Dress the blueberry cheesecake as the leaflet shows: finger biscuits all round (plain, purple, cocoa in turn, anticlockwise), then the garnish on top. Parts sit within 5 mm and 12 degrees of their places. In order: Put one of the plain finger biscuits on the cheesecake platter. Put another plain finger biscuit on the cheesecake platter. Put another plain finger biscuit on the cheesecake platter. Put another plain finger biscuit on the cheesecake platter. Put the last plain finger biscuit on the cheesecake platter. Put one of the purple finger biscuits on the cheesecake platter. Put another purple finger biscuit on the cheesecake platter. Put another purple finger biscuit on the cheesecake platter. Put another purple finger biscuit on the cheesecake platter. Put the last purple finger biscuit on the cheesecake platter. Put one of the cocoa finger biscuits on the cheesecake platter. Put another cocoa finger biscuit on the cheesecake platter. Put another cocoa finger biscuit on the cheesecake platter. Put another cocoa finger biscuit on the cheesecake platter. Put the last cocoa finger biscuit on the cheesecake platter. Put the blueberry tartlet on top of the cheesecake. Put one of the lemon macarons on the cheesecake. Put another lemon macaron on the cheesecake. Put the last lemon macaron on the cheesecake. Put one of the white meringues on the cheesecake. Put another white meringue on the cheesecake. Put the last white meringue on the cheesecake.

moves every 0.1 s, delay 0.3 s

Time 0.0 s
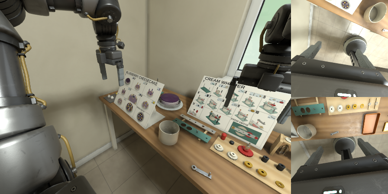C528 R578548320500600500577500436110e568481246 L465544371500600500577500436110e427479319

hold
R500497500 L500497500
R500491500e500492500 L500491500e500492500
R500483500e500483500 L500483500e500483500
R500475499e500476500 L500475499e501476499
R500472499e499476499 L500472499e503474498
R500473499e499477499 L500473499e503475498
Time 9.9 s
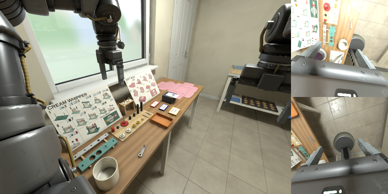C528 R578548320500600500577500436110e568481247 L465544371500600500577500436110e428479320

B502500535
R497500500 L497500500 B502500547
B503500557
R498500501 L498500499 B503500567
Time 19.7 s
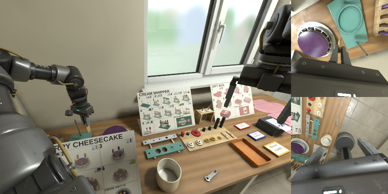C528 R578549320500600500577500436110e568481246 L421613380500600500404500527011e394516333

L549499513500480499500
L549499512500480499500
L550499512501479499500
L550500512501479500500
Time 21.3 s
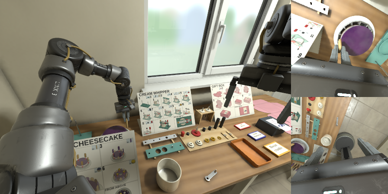C528 R578549320500600500577500436110e568481246 L471616393500600500408500462011e431516355

L500531500
L500525500
L500519500
L500513499
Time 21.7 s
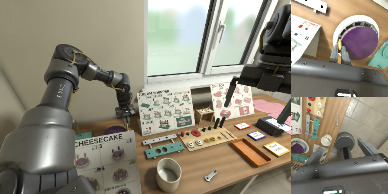C528 R578549320500600500577500436110e568481246 L471628393500600499408500461011e433523359

L500507499
hold
L500500500
hold
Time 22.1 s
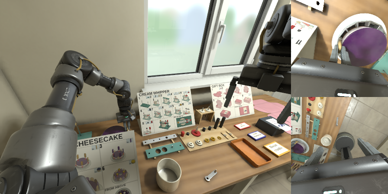C528 R578549320500600500577500436110e568481246 L471636393500600500408500461011e434527361

hold
L500500500500500500511
hold
hold
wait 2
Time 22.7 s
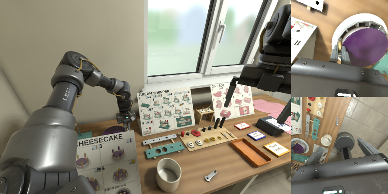C528 R578549320500600500577500436110e568481246 L471636393500600500408500461011e434527361

hold
L500492500
L500479500
L492470498500502500500
L478472496500506500500
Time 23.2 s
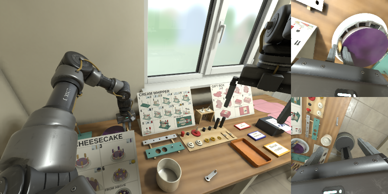C528 R578549320500600500577500436110e568481246 L471635393500600500408500461022e433526361

L463481493500512500500
L455491492500517500500
L454498490500520500500
L455500489500520501500
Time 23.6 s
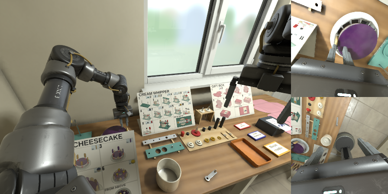C528 R578549320500600500577500436110e567481246 L463625392501600500405501468022e425521356

L455500487500521501500e461507481
L455500487500521501500
L455500486500521500500
L455500487500520500500
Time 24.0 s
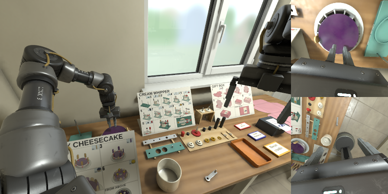C528 R578549320500600500577500436110e568481246 L445624387500600500400500496022e409522348

L455501486500521501500
L455500486500521501500
L455499486500521501500
L455499487500521501500
